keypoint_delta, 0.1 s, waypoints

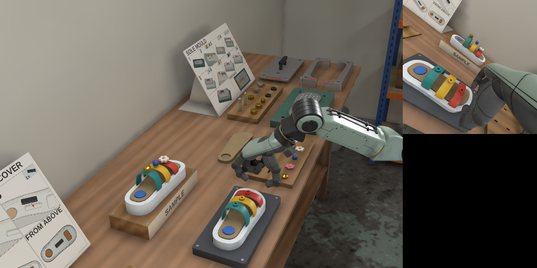R 127 776 1086, 0 100 -1, -89 0 46, 32, tips 21 21 134, 22 90 133, 8 53 90, -14 48 79. Base. Camera 879, -2 49 87, 100 4 0

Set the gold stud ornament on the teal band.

R512506518494501502504500497t501505495i501494498m500500499r500500500 B499500500
